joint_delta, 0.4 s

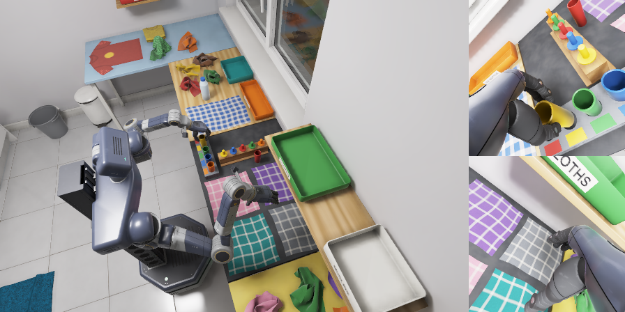R joints 22 75 -30 90 34 -115 24, 558 -193 273, 0 0 -100, 100 0 0, 96, tips 15 -12 123, 21 106 124, 4 106 125, -13 107 122, -28 104 102. L joints 94 68 -75 123 65 -79 21, 399 347 123, 0 0 -100, -100 0 0, 31, tips 15 -21 124, 24 -65 125, 6 -69 125, -10 -43 56, -22 -42 51. Torso joints 480. Base. Camera 361 -652 1338, 12 56 -82, 95 -29 -6

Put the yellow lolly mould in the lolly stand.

L502475453505440515502485t501488498i499507498m500506498r500500500l501501500 B500500500
